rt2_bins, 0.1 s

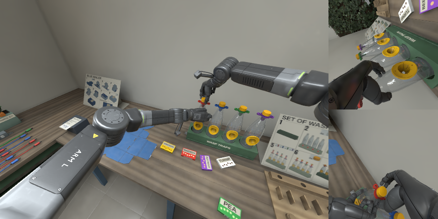R 638 -225 310, -1 0 -100, 100 0 -1, 39, tips 15 20 124, 24 74 126, 7 74 125, -10 41 65, -21 39 59. L 634 -224 205, 85 -37 -37, 39 92 0, 52, tips 15 -13 125, 23 -81 125, 6 -79 125, -10 -43 56, -22 -41 51. Base. Head 0 36. Camera 84 -3 647, 80 0 -59, 0 -100 0

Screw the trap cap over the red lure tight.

0 128 128 128 127 128 161 164 128 131 128 128 125 128 128 125 128 128 128 128 128 128 128 128 128 128 128 128 128 155 128 128 128 128 128 128 128 128 128 128 128 128 128 128 128 128 128 128 128 128
